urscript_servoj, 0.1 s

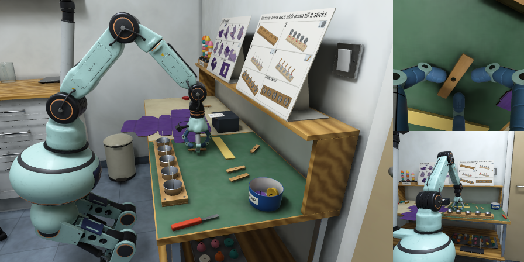R joints 8 25 103 3 41 -91, 464 -69 7, -1 0 -100, 16 99 0, 38, tips 0 -27 132, 24 14 133, -23 14 132. Torso joints 152. Base. Camera 249 -1064 503, 19 91 -38, 98 -21 -1
servoj([0.1421, 0.4426, 1.7925, 0.0443, 0.7189, -1.5809])
rq_move(187)
set_thumb([0.000, -0.027, 0.132])
set_index([0.024, 0.014, 0.133])
set_middle([-0.023, 0.014, 0.132])
set_torso([0.152])
set_base([0.000, 0.000, 0.0000])

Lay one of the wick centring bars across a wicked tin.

servoj([0.1431, 0.4505, 1.7948, 0.0455, 0.7083, -1.5832])
rq_move(186)
